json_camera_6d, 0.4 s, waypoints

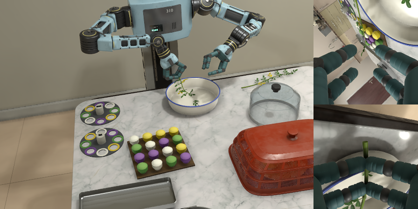R 106 -128 1864, 48 77 41, 83 -55 7, 0, tips 19 -6 109, 19 6 109, -19 6 109, -19 -6 109. L 233 -155 1695, -66 72 -21, 69 69 20, 22, tips 19 20 131, 19 -19 131, -19 -19 131, -19 19 131. Base. Camera 1786, -9 -82 -57
{"right": {"position": [0.106, -0.128, 1.864], "rotation": [-0.281, -0.307, 0.909, 0.830, -0.554, 0.070], "gripper": 0.000, "thumb": [0.019, -0.006, 0.109], "index": [0.019, 0.006, 0.109], "middle": [-0.019, 0.006, 0.109], "ring": [-0.019, -0.006, 0.109]}, "left": {"position": [0.233, -0.155, 1.695], "rotation": [-0.292, 0.010, 0.956, 0.694, 0.691, 0.205], "gripper": 0.022, "thumb": [0.019, 0.020, 0.131], "index": [0.019, -0.019, 0.131], "middle": [-0.019, -0.019, 0.131], "ring": [-0.019, 0.019, 0.131]}, "base": [0.000, 0.000, 0.000]}

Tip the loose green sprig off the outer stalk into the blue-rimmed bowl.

{"right": {"position": [0.128, -0.162, 1.882], "rotation": [-0.357, -0.328, 0.875, 0.791, -0.605, 0.096], "gripper": 0.000, "thumb": [0.019, 0.000, 0.105], "index": [0.019, -0.006, 0.098], "middle": [-0.019, -0.004, 0.101], "ring": [-0.019, 0.004, 0.102]}, "left": {"position": [0.243, -0.137, 1.652], "rotation": [-0.303, 0.063, 0.951, 0.685, 0.708, 0.172], "gripper": 0.022, "thumb": [0.019, 0.020, 0.131], "index": [0.019, -0.019, 0.131], "middle": [-0.019, -0.019, 0.131], "ring": [-0.019, 0.019, 0.131]}, "base": [0.000, 0.000, 0.000]}
